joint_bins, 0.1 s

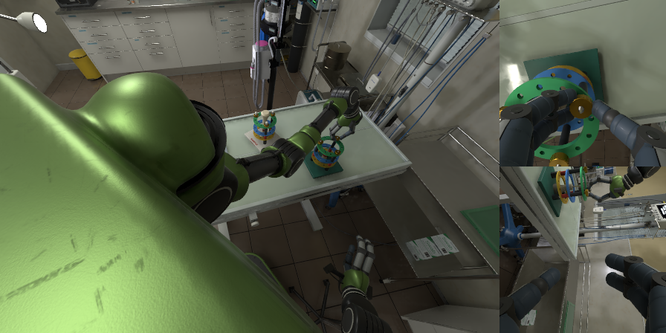R joints -25 -35 144 0 -68 1, 408 -72 197, 90 40 -17, 16 7 99, 49, tips 0 -34 145, 12 33 146, -12 33 146. L joints 7 47 59 27 -77 136, 773 261 168, 0 2 -100, 79 -61 -1, 15, tips 0 17 145, 12 -15 146, -12 -15 146. Torso joints 655. Base. Head 52 57. Camera 77 56 812, 34 43 -84, 79 -62 0

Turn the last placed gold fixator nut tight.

128 128 128 128 128 128 100 128 128 128 128 128 128 128 128 128 130 138 108 138 113 91 0 128 128 128 128 128 128 128 129 128 128 128 128 128 128 128
